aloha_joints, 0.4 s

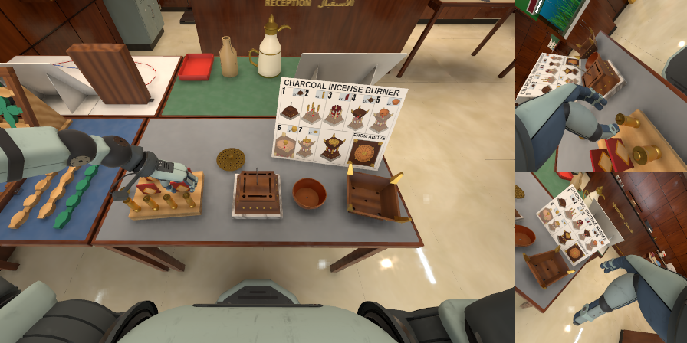R joints 165 1 -89 105 -77 -36 -20, 305 -471 418, 0 0 -100, 100 0 0, 81, tips 13 -11 103, 20 89 104, 5 90 105, -9 34 55. L joints 142 50 15 117 13 -29 -105, 417 220 142, 1 0 -100, -17 98 0, 37, tips 13 -14 104, 20 -65 105, 5 -64 105, -9 -34 55. Torso joints 695. Base. Head 0 55. Camera 125 0 657, 57 0 -82, 0 -100 0
[2.483, 0.869, 0.258, 2.039, 0.222, -0.500, -1.829, 0.46, 0.013, -0.014, 0.104, 0.020, -0.065, 0.105, 0.005, -0.064, 0.105, -0.009, -0.034, 0.055, 2.886, 0.023, -1.560, 1.834, -1.341, -0.635, -0.357, 1.00, 0.013, -0.011, 0.103, 0.020, 0.089, 0.104, 0.005, 0.090, 0.105, -0.009, 0.034, 0.055, 0.695, 0.000, 0.000, 0.000, 0.002, 0.966]

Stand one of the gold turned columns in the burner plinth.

[2.382, 0.862, 0.258, 2.020, 0.175, -0.446, -1.866, 0.45, 0.013, -0.015, 0.104, 0.020, -0.063, 0.105, 0.005, -0.064, 0.105, -0.009, -0.034, 0.056, 2.886, 0.023, -1.559, 1.834, -1.341, -0.635, -0.357, 1.00, 0.013, -0.010, 0.103, 0.020, 0.089, 0.104, 0.005, 0.090, 0.105, -0.009, 0.034, 0.055, 0.695, 0.000, 0.000, 0.000, 0.000, 0.965]
